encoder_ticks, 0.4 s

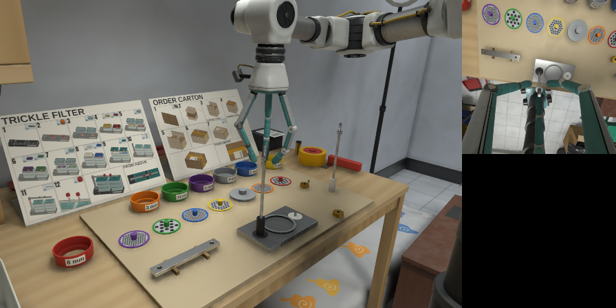R joints 77 40 -79 112 -99 96 17, 418 -81 1049, -1 0 -100, -60 -80 0, 37, tips 0 -25 199, 22 13 199, -21 12 199. Torso joints 486. Base. Camera 117 557 1301, 49 -80 -33, -85 -53 2
2919,2498,1153,3317,926,3143,2243,37,0,-25,199,22,13,199,-21,12,199,486,0,0,2048

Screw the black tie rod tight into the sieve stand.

2821,2570,1187,3236,1016,3030,2061,37,0,-24,199,21,13,199,-22,12,199,486,0,0,2048
